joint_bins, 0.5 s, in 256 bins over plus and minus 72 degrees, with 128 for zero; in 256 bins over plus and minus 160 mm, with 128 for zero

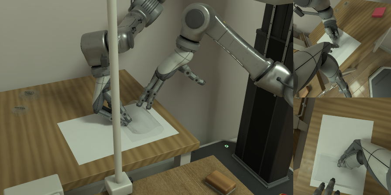R joints 45 10 -50 72 54 -81 76, 589 74 17, -61 45 -65, 69 -11 -72, 0, tips 17 44 136, 20 57 136, 7 48 68, -11 47 60. L joints 12 17 -41 128 11 -108 40, 435 98 85, -31 4 -95, -93 19 31, 104, tips 6 32 123, 28 -143 117, 5 -166 110, -16 -144 117. Torso joints 767. Camera 887 813 539, -39 -78 -49, -90 44 1

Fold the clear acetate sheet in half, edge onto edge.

128 128 128 128 128 128 128 0 128 128 128 128 128 128 128 128 128 128 128 128 128 127 127 127 126 127 130 255 128 128 128 128 128 128 128 128 128 128 128 128 128
